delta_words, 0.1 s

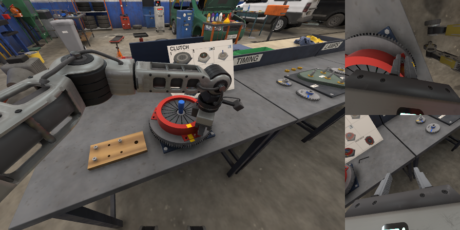R 531 211 222, 7 64 76, 100 0 -9, 60. L 109 356 284, 0 100 1, -35 1 -94, 11. Base. Head 0 44. Camera 439, 0 70 72, 100 0 0

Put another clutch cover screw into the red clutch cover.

R right 0 L left 2 down 4 away 1 tipaway 0 close 11 B500500500 E500500
